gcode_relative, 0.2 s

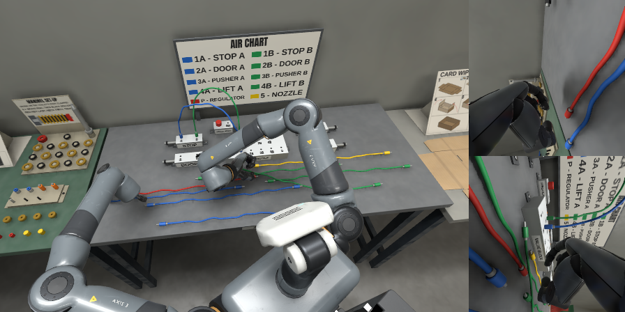R 445 -228 57, -38 -67 -64, 78 -61 17, 10, tips 17 27 108, 26 65 109, 6 44 74, -13 41 66. L 729 278 56, 38 66 -65, -89 44 -8, 10, tips 17 -28 108, 26 -65 109, 6 -44 75, -13 -40 66. Base. Camera 6 163 854, 53 -36 -77, -59 -81 -3

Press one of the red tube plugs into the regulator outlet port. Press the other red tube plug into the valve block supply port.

T1 G91 G1 X0.4 Y-0.1 Z-13.2 A0.0 B0.0 C1.0 S10.2
T2 G91 G1 X0.3 Y-0.2 Z-3.3 A-0.5 B-0.8 C0.0 S9.6
